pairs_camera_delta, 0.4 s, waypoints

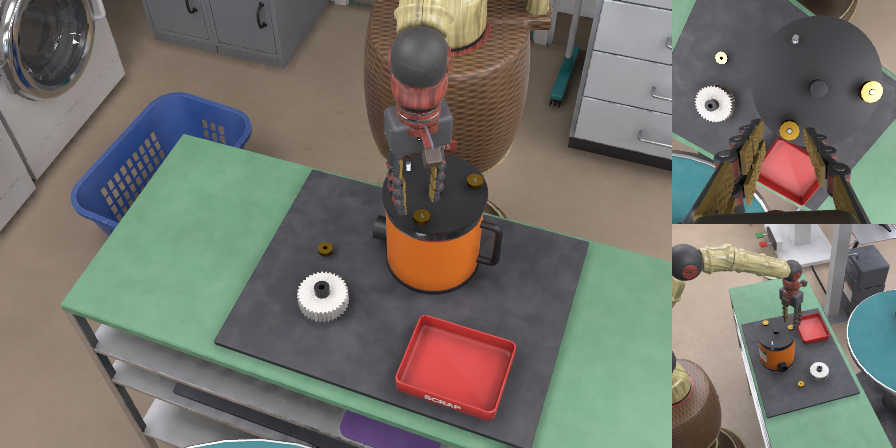R 129 -49 1319, 6 62 78, 97 -22 9, 46. Base. Camera 2124, -7 -63 -78

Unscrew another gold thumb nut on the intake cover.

position x=+11 y=+13 z=+9 rotation rx=+0.3 ry=+6.5 rz=+7.3 | base forward=+0 left=+0 turn_left=+0.0
